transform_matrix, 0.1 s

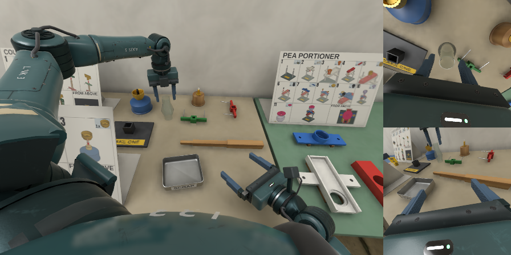R 396 59 78, 40 88 -24, 91 -41 0, 110. L 518 439 115, 0 0 -100, 71 -70 0, 58. Base. Head 32 46. Camera 98 43 514, 59 37 -72, 53 -84 0
right matrix: 0.096 0.910 0.404 0.396 0.217 -0.415 0.883 0.059 0.971 0.003 -0.238 0.078; gripper: 0.110
left matrix: 0.705 0.710 0.003 0.518 0.710 -0.705 0.004 0.439 0.004 -0.001 -1.000 0.115; gripper: 0.058
base: 0.000 0.000 0.000
head: 0.564 0.797

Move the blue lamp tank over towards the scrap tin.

right matrix: 0.096 0.910 0.404 0.396 0.217 -0.415 0.883 0.059 0.971 0.003 -0.237 0.078
left matrix: 0.705 0.710 0.002 0.518 0.710 -0.705 0.004 0.448 0.004 -0.001 -1.000 0.141; gripper: 0.071
head: 0.562 0.796
